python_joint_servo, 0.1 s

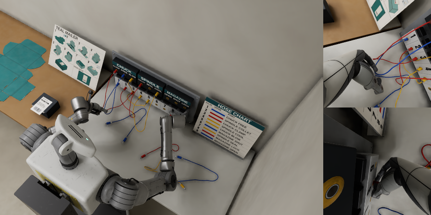R joints 34 18 -25 86 35 -77 150, 753 -113 73, 52 75 -41, -3 -47 -88, 1, tips 17 37 122, 20 59 123, 7 49 67, -11 47 60. L joints 4 28 -19 138 22 -98 140, 513 220 131, 48 -69 -55, -19 -69 70, 12, tips 16 -31 122, 18 -71 123, 7 -47 80, -11 -44 71. Torso joints 774. Base. Camera -201 -482 1715, 49 23 -84, 53 -84 8
right.servo_j([0.598, 0.322, -0.438, 1.504, 0.607, -1.345, 2.615])
right.gripper.move(0.001)
right.move_thumb(0.017, 0.037, 0.122)
right.move_index(0.020, 0.059, 0.123)
right.move_middle(0.007, 0.049, 0.067)
right.move_ring(-0.011, 0.047, 0.060)
left.servo_j([0.071, 0.494, -0.330, 2.410, 0.378, -1.718, 2.438])
left.gripper.move(0.012)
left.move_thumb(0.016, -0.031, 0.122)
left.move_index(0.018, -0.071, 0.123)
left.move_middle(0.007, -0.047, 0.080)
left.move_ring(-0.011, -0.044, 0.071)
torso.move(0.774)
base.move(0.000, 0.000, 0.000)

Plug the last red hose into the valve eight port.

right.servo_j([0.621, 0.318, -0.437, 1.462, 0.614, -1.330, 2.604])
right.gripper.move(0.000)
right.move_thumb(0.021, 0.068, 0.106)
right.move_index(0.026, 0.033, 0.103)
right.move_ring(-0.011, 0.047, 0.059)
left.servo_j([0.074, 0.493, -0.330, 2.404, 0.380, -1.717, 2.437])
left.move_index(0.018, -0.071, 0.124)
